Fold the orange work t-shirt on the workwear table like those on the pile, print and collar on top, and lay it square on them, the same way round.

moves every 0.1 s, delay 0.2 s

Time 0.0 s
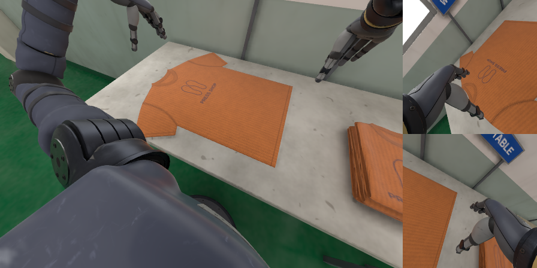C557 R589555339500600500566500575096t515488623i521606624m504606625r487607622l472604602e608533252 L459553376500600500434500425096t515512623i521394624m504394625r487393622l472396602e397559323 E541557

hold
E490500
E465498
E432497
E402495
E384494
E384494
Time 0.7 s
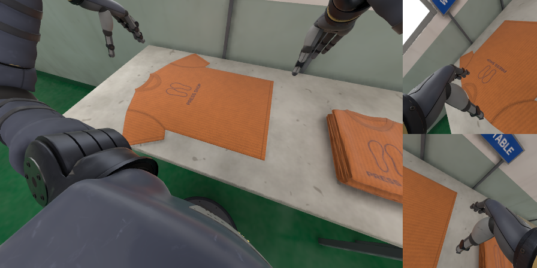C556 R569556353500600500552500585096t515488623i521606624m504606625r487607622l472604602e603533270 L435553367500600500448500415096t515512623i521394624m504394625r487393622l472396602e383559303 E531557

E403495
E436497
hold
hold
hold
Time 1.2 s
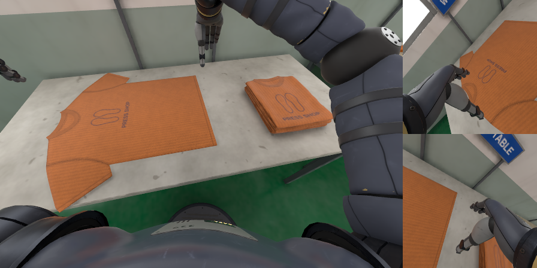C555 R501556370500600500503500600096t515488623i521606624m504606625r487607622l472604602e571533315 L377554316500600500497500400096t515512623i521394624m504394625r487393622l472396602e363560235 E501555

hold
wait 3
E488498
E464495
E432490
E400486
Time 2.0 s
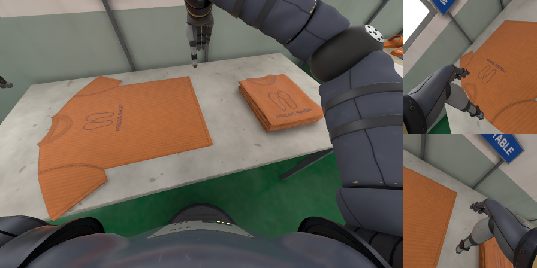C555 R496556370500600500499500600096t515488623i521606624m504606625r487607622l472604602e568533317 L374554311500600500501500400096t515512623i521394624m504394625r487393622l472396602e363560230 E499555

E373482
E356480
E351479
E357479
E374482
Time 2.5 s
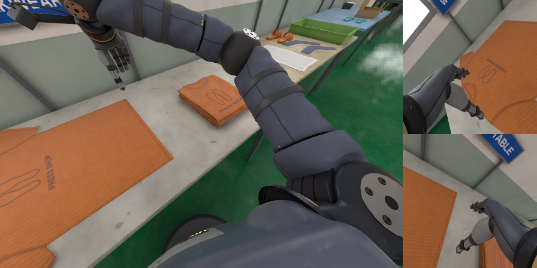C551 R427558347500600500449500586096t515488623i521606624m504606625r487607622l472604602e516535338 L352555235500600500551500414096t515512623i521394624m504394625r487393622l472396602e383561159 E469551

E402486
E437491
hold
hold
hold
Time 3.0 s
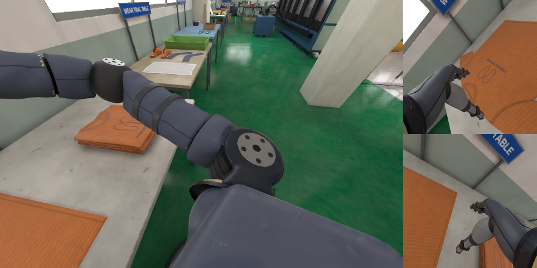C545 R372559279500600500408500539096t515488623i521606624m504606625r487607622l472604602e449536325 L379557144500600500592500461096t515512623i521394624m504394625r487393622l472396602e449563102 E433545

hold
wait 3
B500500497
B500500491
B500500483
B500500475
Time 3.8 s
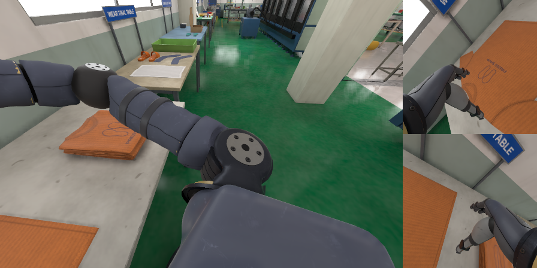C545 R370559273500600500406500534096t515488623i521606624m504606625r487607622l472604602e445537322 L383557138500600500594500466096t515512623i521394624m504394625r487393622l472396602e455563100 E430545

R500500502 L500499502 B500500467
B500500460
L500500501 B500500453
R501500501 L500500501 B500500447
B500500441
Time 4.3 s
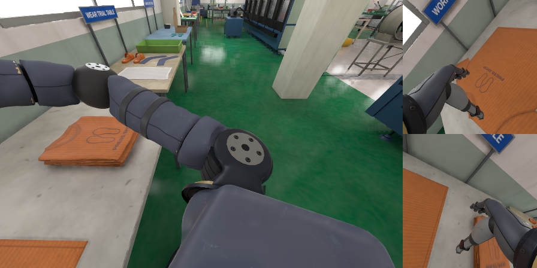C545 R370559273500600500406500534096t515488623i521606624m504606625r487607622l472604602e445537322 L383557139500600500594500466096t515512623i521394624m504394625r487393622l472396602e455563100 E430545

B500500436
L500500501 B500500431
B500500426
R501500501 L500499501 B500500423
L500499501 B500500421
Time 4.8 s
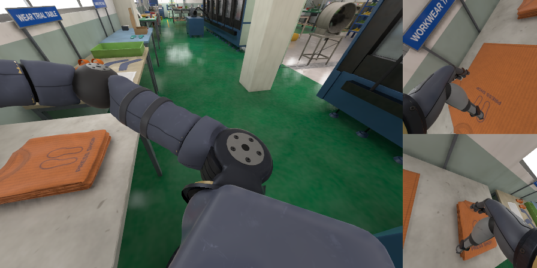C545 R370559273500600500406500534096t515488623i521606624m504606625r487607622l472604602e445537323 L383557139500600500594500466096t515512623i521394624m504394625r487393622l472396602e455563100 E430545

B500500419
R500499501 B500500417
B500500416
B500500417
B500500418
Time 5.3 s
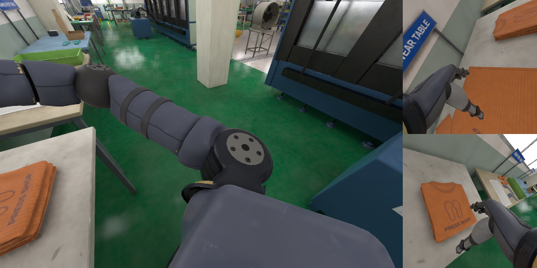C545 R370560274500600500406500534096t515488623i521606624m504606625r487607622l472604602e445537323 L382557139500600500594500466096t515512623i521394624m504394625r487393622l472396602e455563100 E430545

B500500420
B500500423
B500500427
B500500431
R501500499 B500500436
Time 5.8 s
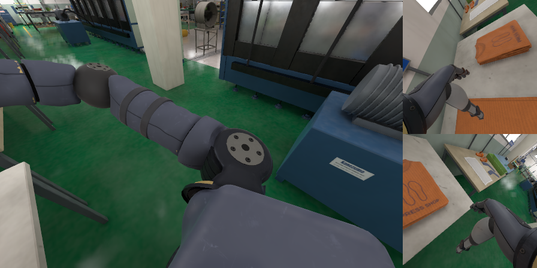C545 R370559274500600500406500534096t515488623i521606624m504606625r487607622l472604602e445537323 L382557139500600500594500466096t515512623i521394624m504394625r487393622l472396602e455563100 E430545

B500500441
R500500499 B500500447
L501500499 B500500453
B500500461
B500500468
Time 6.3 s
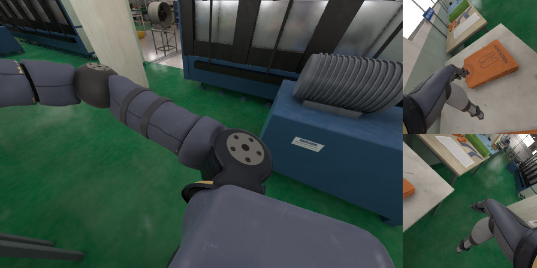C545 R370559274500600500406500534096t515488623i521606624m504606625r487607622l472604602e445537323 L382557139500600500594500466096t515512623i521394624m504394625r487393622l472396602e455563100 E430545

B500500476
R500500499 L501500499 B500500483
R500500498 L501500498 B500500491
B497500497
B486500500
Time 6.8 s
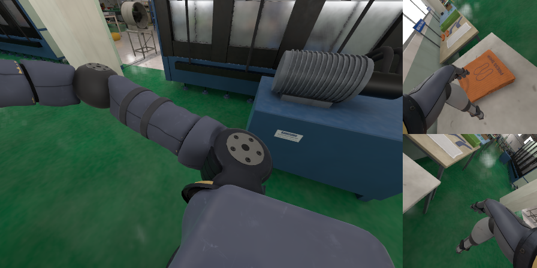C545 R370559273500600500406500534096t515488623i521606624m504606625r487607622l472604602e445537322 L383557139500600500594500466096t515512623i521394624m504394625r487393622l472396602e455563100 E430545

B472500501
B459500501
L506497499 B449500500
B442500500
B440500500
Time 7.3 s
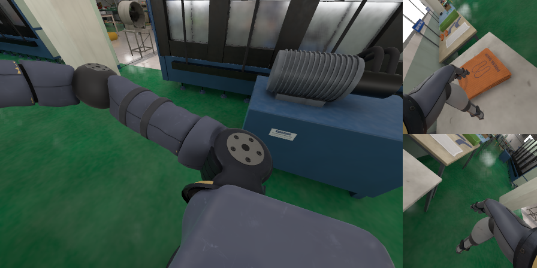C545 R370560273501600500406501534096t515488623i521606624m504606625r487607622l472604602e446536322 L383558138500600500594500466096t515512623i521394624m504394625r487393622l472396602e456563100 E430545

B443500500
B450500500
B460500500
B473500500
B487500500
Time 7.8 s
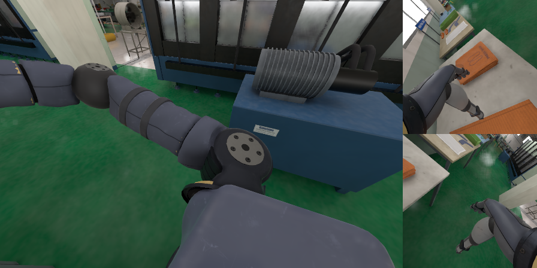C545 R370559273500600500406500534096t515488623i521606624m504606625r487607622l472604602e444537323 L383557138500600500594500466096t515512623i521394624m504394625r487393622l472396602e454563100 E430545

B498500502
B501500508
B501500516
B500500523
L503499498 B500500529
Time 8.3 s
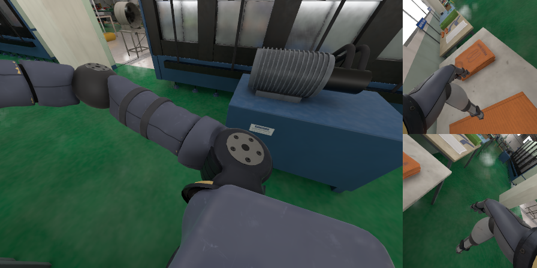C545 R370560273500600500406500534096t515488623i521606624m504606625r487607622l472604602e445536322 L383557138500600500594500466096t515512623i521394624m504394625r487393622l472396602e455563100 E430545

R500499498 L501500499 B500500535
B500500542
B500500548
L501500499 B500500553
B500500558
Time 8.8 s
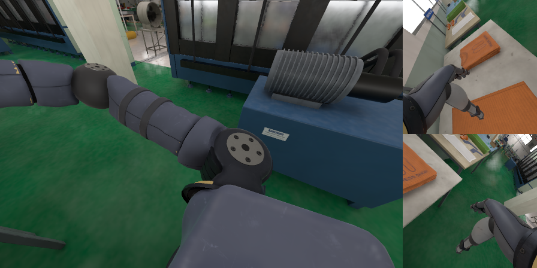C545 R370559273500600500406500534096t515488623i521606624m504606625r487607622l472604602e445536322 L383557138500600500594500466096t515512623i521394624m504394625r487393622l472396602e455563100 E430545

L501500499 B500500563
R500500500 B500500567
R500500499 B500500571
B500500575
B500500578
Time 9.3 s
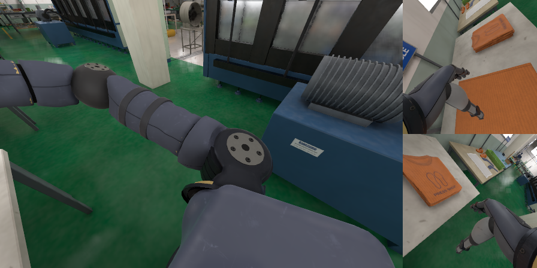C545 R370559273500600500406500534096t515488623i521606624m504606625r487607622l472604602e445536322 L383557138500600500594500466096t515512623i521394624m504394625r487393622l472396602e455563100 E430545

B500500580
L501499500 B500500582
B500500584
B500500584
B500500584
